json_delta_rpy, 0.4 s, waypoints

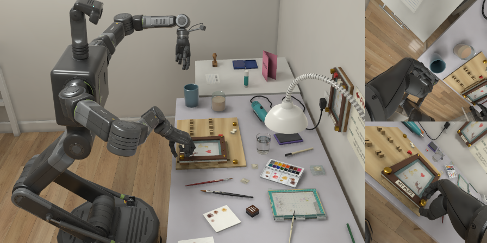R 413 -155 61, -1 -1 -100, 98 20 -1, 32, tips 15 23 125, 24 70 125, 7 70 125, -10 40 66, -21 39 60. L 421 401 202, -9 -88 -47, -5 -46 88, 23, tips 15 -27 124, 24 -66 125, 6 -66 125, -10 -40 66, -21 -39 59. Base. Camera 513 -1607 1117, -5 85 -53, 100 3 -5

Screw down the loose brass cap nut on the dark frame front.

{"right": {"position": {"x": -1.0, "y": -0.5, "z": 0.4}, "rotation": {"roll": 0.5, "pitch": -0.1, "yaw": 38.2}, "thumb": {"thumb_x": -0.1, "thumb_y": 0.1, "thumb_z": 0.0}, "index": {"index_x": 0.0, "index_y": -0.1, "index_z": 0.0}, "middle": {"middle_x": 0.0, "middle_y": -0.1, "middle_z": 0.0}, "ring": {"ring_x": 0.0, "ring_y": -0.1, "ring_z": -0.3}, "little": {"little_x": 0.2, "little_y": -0.1, "little_z": 0.0}}, "left": {"position": {"x": 0.1, "y": 0.0, "z": -0.3}, "rotation": {"roll": 0.0, "pitch": 0.1, "yaw": 0.0}, "thumb": {"thumb_x": 0.2, "thumb_y": 0.3, "thumb_z": 0.0}, "middle": {"middle_x": 0.0, "middle_y": -0.1, "middle_z": 0.0}, "little": {"little_x": -0.6, "little_y": 0.0, "little_z": -0.6}}, "base": {"forward": 0.1, "left": 0.0, "turn_left": 0.0}}
